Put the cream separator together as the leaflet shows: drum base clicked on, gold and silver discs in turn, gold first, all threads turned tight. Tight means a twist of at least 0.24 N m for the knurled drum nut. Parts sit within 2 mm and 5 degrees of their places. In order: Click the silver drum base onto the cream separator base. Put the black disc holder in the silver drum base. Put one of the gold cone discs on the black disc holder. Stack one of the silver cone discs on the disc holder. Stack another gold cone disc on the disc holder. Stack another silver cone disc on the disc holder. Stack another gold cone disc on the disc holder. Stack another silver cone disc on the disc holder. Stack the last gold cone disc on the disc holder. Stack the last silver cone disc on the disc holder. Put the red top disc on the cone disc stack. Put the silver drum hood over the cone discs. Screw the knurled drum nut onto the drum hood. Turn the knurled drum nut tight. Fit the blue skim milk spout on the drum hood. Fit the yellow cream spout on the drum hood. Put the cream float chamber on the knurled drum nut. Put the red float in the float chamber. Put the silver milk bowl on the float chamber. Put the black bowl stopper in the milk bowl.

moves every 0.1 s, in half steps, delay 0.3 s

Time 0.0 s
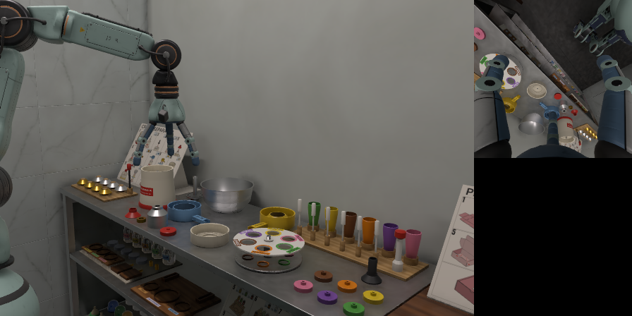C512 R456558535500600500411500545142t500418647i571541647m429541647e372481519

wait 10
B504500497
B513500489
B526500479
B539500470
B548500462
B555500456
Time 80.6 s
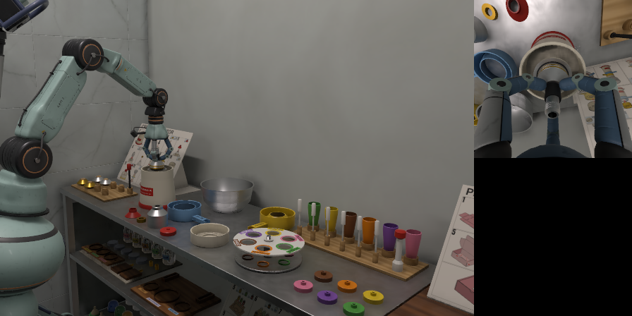C512 R420595697500600500502500600027t500478633i519511633m482510632e373494634

hold
Rm501499500
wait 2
R500484500
R500466500
R500438500
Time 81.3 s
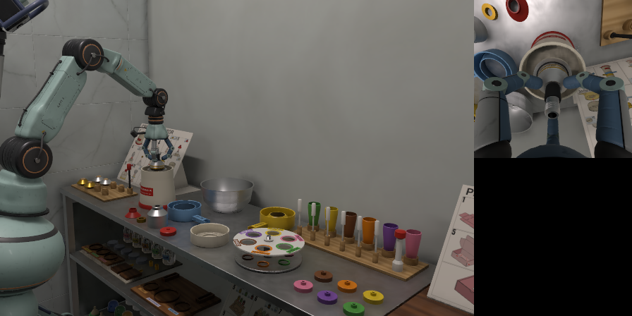C512 R420595697500600500502500600037t500474632i523513633m477513632e373494634

R496420502500498500500t500498500i501501500m499501500
R474426514500494500500
R450448528498492500500
R432492538498492500500i501501500
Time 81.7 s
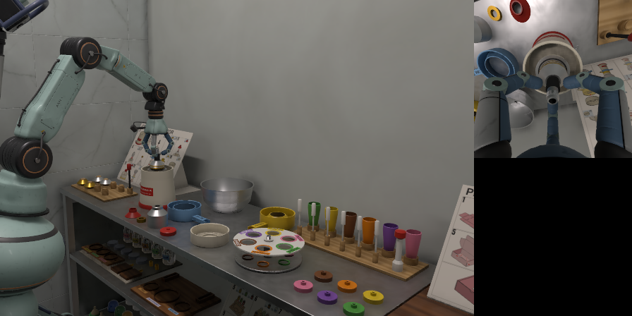C512 R420585697500600500502500600036t500474632i523513633m477513632e371492631

R424530542500492500500
R422546544500494502500
R420550544500494502500
R422552542502494500500
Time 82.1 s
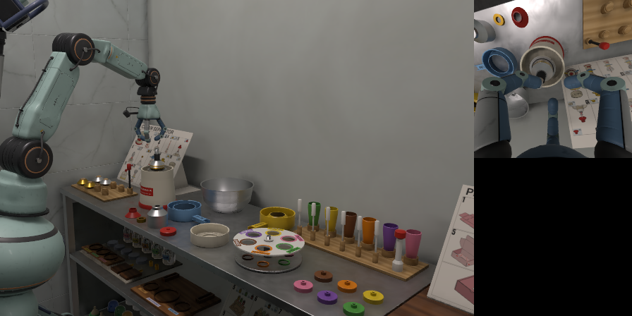C512 R408579703501600500496500600039t500472632i524514633m476514632e366490632

R422552542502494500500
R422552542500494502500
R424550544500494502500
R424550544502494500500
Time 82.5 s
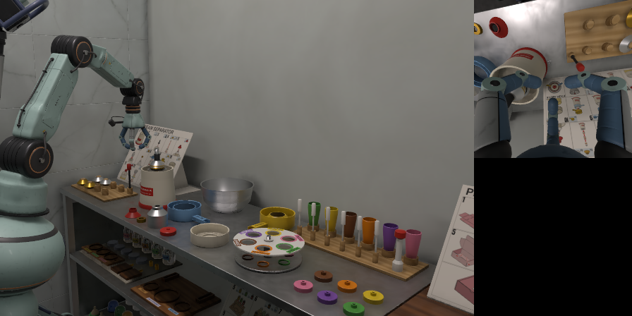C512 R391590713501600500491500600040t500472632i524514633m476514632e363493639

R424550542502494500500
R422552542502492502500
R422550542502492502500
R422552542500494500500
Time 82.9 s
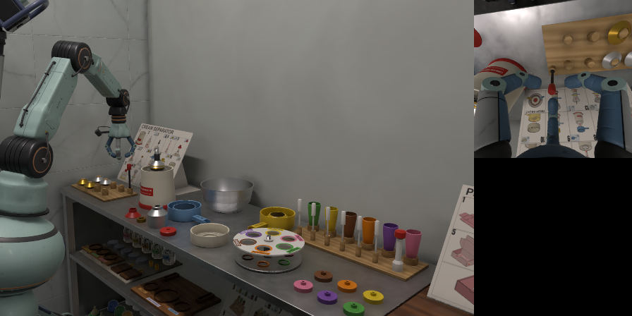C512 R373601722501600500487500599040t500472632i524514633m476514632e359498649

R424550542500494500500
R422552544502494502500
R424550542502494502500
R430546538502494500500
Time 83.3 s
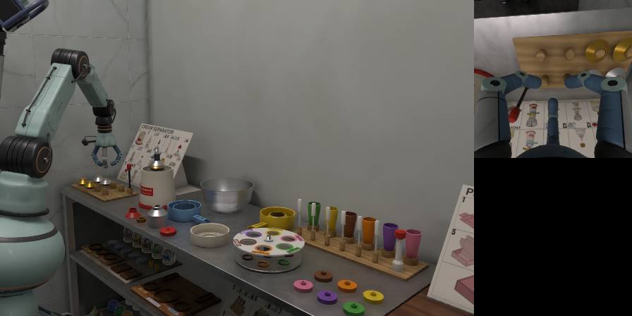C512 R356613732501600499482501598040t500472632i524514633m476514632e353506659

R440538532502494500500
R458528524
R476516514
R488508506
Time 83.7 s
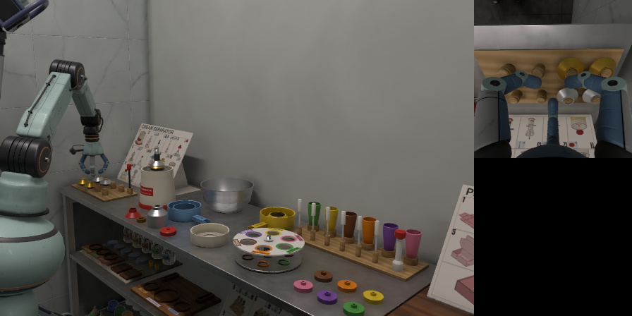C512 R340623740501600500477500597040t500472632i524514633m476514632e345515668

hold
hold
R500500500
hold
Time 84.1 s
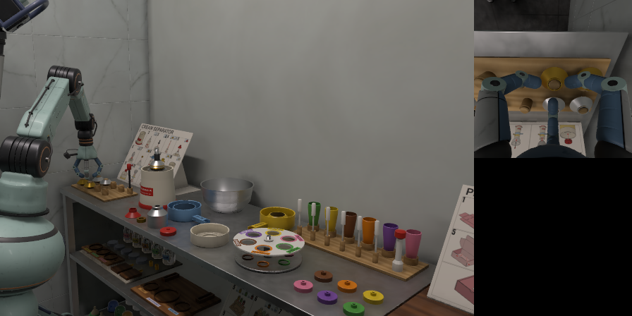C512 R335626743500600500476500597040t500472632i524514633m476514632e344517670

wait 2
R506514508
R510526512
R508528508
R504522504
R502514500
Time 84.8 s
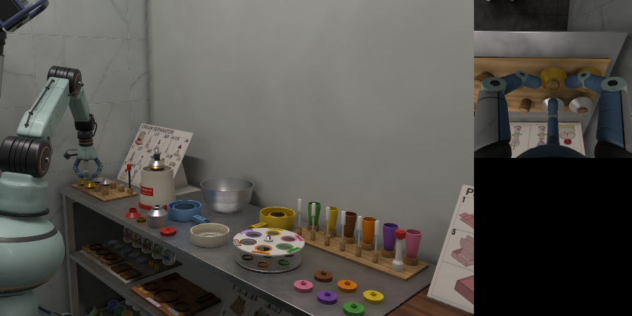C512 R336628744500600500476500597040t500472632i524514633m476514632e344520672

R500504500
hold
Rt500507500i495497500m505497500
Rt500513500i489494500m510494500
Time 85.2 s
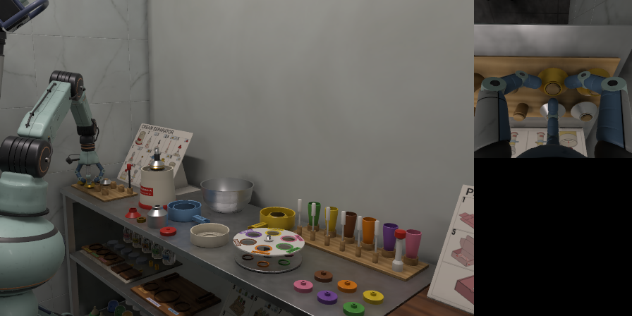C512 R336632745500600500476500597040t500472632i524514633m476514632e344522673

Ri489494500m510494500
Rt500503500i496497499m504498500
Rt500499497i496497495m503498496
Ri496498495m503498496
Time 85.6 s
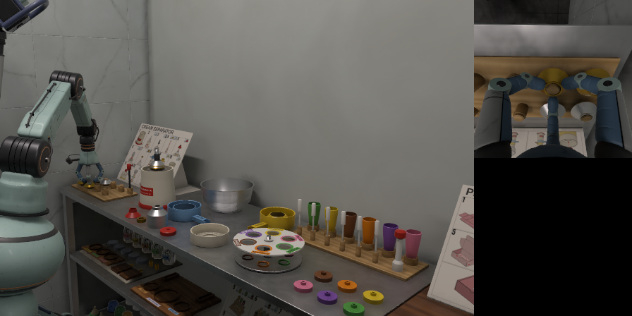C512 R336632745500600500476500597028t500479633i520511634m481511633e344522673

Ri497499497
hold
hold
hold
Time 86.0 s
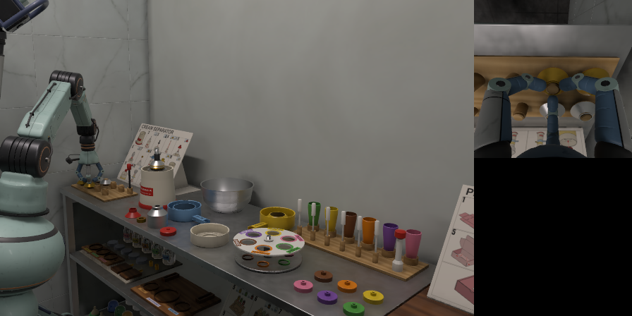C512 R336632745500600500476500597024t500479631i517509631m483509631e344522673

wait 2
R500500498
R500496498m502499499
R500492500t500502500i496498499m504498499
R502480500t500503500
R504466498i495497498m505497498
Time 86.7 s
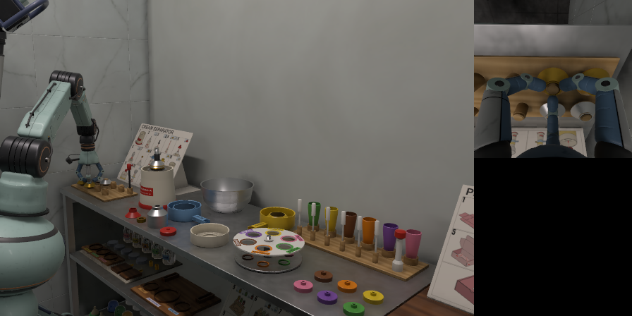C512 R336632745500600500476500597024t500479631i517510631m483509631e344521672

R518444490t500504499i494497497m506497497
R534426480t500505498i493496496m507496496
R554428468t500505497
R568438462t500506496i492496495m508496495
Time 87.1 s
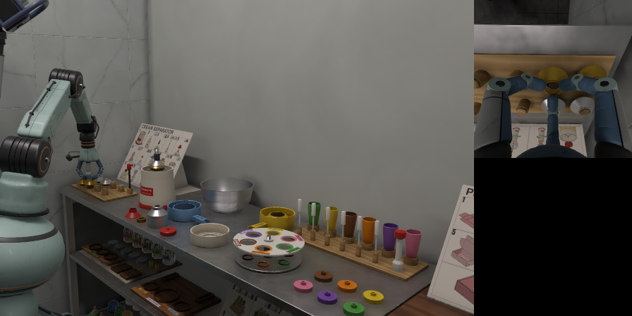C512 R337626744500600500476500597023t500479632i516509632m483509632e345517669

R576446456498500500500i492495495m509496495
R578452454t500507496i491494494m510495494
R578454454
R578456454
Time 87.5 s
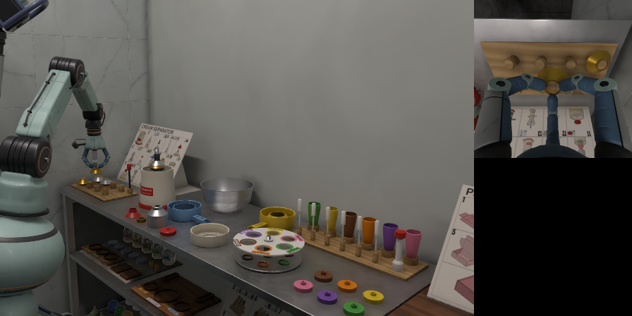C512 R350611737500600501476499597023t500480632i516510632m483509632e352506659

R580456454
R580454454
R578454454
R580454454
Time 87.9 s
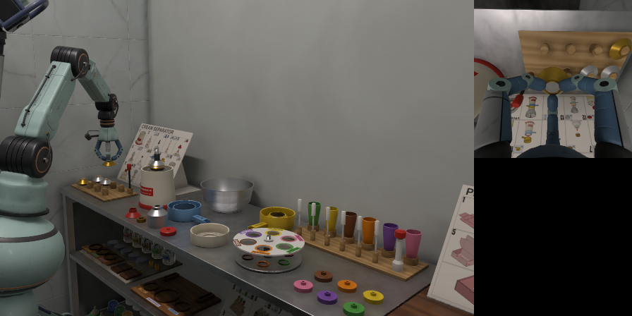C512 R368601727500600501476499597023t500480632i516510632m483509632e358498648

R580456454
R580456454
R580454454
R580454454
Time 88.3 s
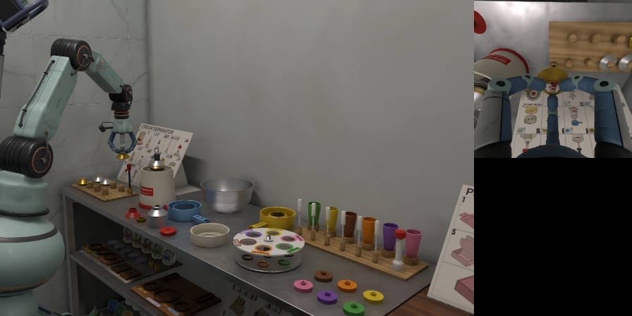C512 R385591717500600501476499597023t500480632i516510632m483509632e363493639

R578456454
R578458456
R574466458
R566478462
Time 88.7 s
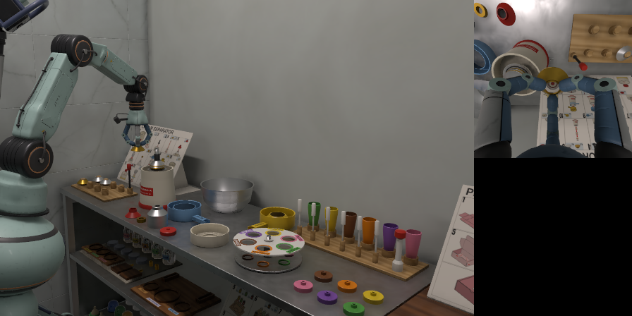C512 R401582708500600501476499597023t500480632i516510632m483509632e365491634

R544500474
R522516488
R508516496
R500508500
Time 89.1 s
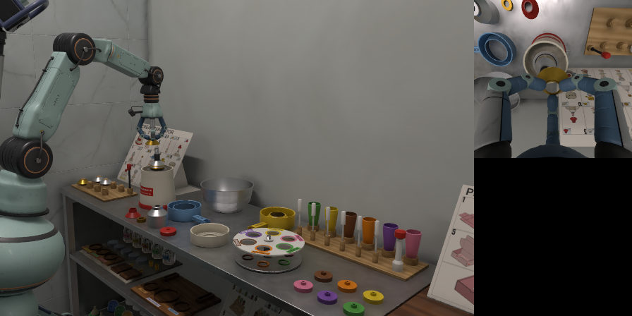C512 R419575698500600501476499597023t500480632i516510632m483509632e369490629

Rt500508495m511495494
R500502500
R500502500
hold
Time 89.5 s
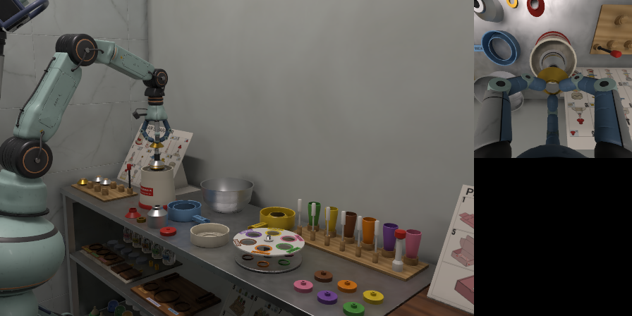C512 R420577697500600500476500597023t500480632i516510632m483509632e370491630

hold
R500512502
R498526502
R498542500
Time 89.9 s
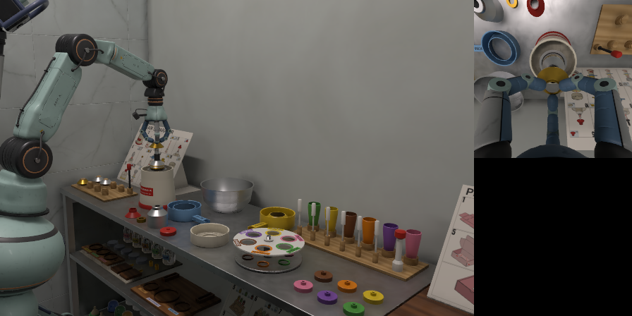C512 R420578697500600500476500597023t500480632i516510632m483509632e370491630

R500552500
R500552500
R500548500
R500536500
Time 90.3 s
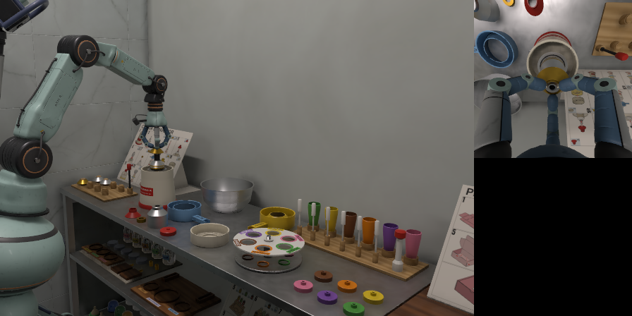C512 R420586697500600500476500597023t500480632i516510632m483509632e371492632

R500520498t500506496i493496496m508496495
R500508498t500502499i497498499m503499499
Rt500499500i501500500m499500500
Rt500496500i503502500m497502500
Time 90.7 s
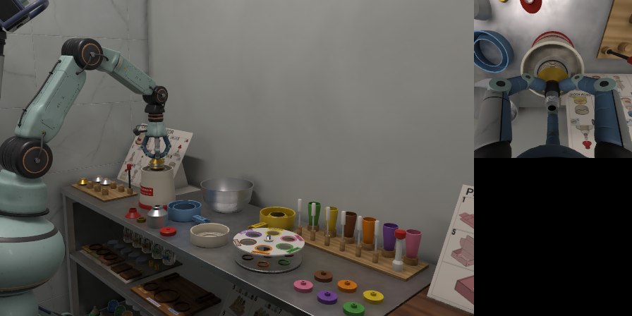C512 R420594697500600500476500597023t500480632i516510632m483509632e373494634

Rt500494500i505503500m495503500
Ri505503500m495503500
hold
hold
